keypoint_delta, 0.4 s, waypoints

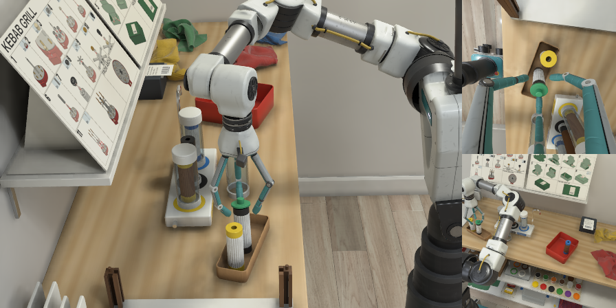R -22 909 1194, 0 100 0, -90 0 44, 55, tips 0 -33 199, 29 17 199, -31 18 199. Base. Camera 1042, -3 54 84, 100 5 0

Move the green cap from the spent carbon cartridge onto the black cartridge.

R499479502495499503505499498t500503500i496498500m501499501 B500500500
